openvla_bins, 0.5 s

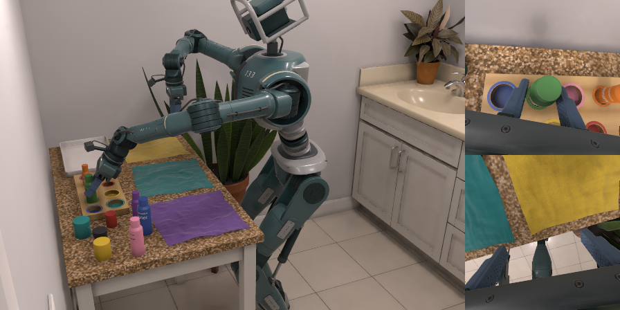R -221 -158 1909, 1 91 40, -29 -38 88, 110. L -451 109 1549, -60 77 21, -19 -39 90, 42. Base. Camera 785, -1 -91 -40

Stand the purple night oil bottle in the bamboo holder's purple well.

128 128 128 128 128 128 255 146 101 120 128 128 128 97 128 128 128
